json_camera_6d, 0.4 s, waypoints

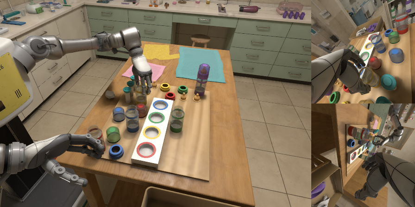R -169 164 496, 87 47 13, 14 -50 85, 78, tips 11 4 134, 25 98 136, 6 98 135, -11 99 131. L -69 -76 914, -2 77 64, -55 -54 63, 61, tips 12 -11 134, 25 -88 135, 6 -89 135, -11 -43 72. Base. Camera 1499, 2 -77 -64
{"right": {"position": [-0.169, 0.164, 0.496], "rotation": [-0.465, 0.726, 0.506, 0.141, -0.504, 0.852], "gripper": 0.078, "thumb": [0.011, 0.004, 0.134], "index": [0.025, 0.098, 0.136], "middle": [0.006, 0.098, 0.135], "ring": [-0.011, 0.099, 0.131]}, "left": {"position": [-0.069, -0.076, 0.914], "rotation": [-0.832, 0.342, -0.436, -0.554, -0.542, 0.632], "gripper": 0.061, "thumb": [0.012, -0.011, 0.134], "index": [0.025, -0.088, 0.135], "middle": [0.006, -0.089, 0.135], "ring": [-0.011, -0.043, 0.072]}, "base": [0.000, 0.000, 0.000]}

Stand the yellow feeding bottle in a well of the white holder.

{"right": {"position": [-0.169, 0.164, 0.496], "rotation": [-0.465, 0.726, 0.506, 0.141, -0.504, 0.852], "gripper": 0.078, "thumb": [0.011, 0.004, 0.134], "index": [0.025, 0.097, 0.136], "middle": [0.006, 0.098, 0.135], "ring": [-0.011, 0.099, 0.131]}, "left": {"position": [-0.069, -0.071, 0.918], "rotation": [-0.832, 0.342, -0.437, -0.554, -0.542, 0.632], "gripper": 0.047, "thumb": [0.014, -0.018, 0.134], "index": [0.025, -0.080, 0.135], "middle": [0.006, -0.082, 0.135], "ring": [-0.010, -0.043, 0.071]}, "base": [0.000, 0.000, 0.000]}
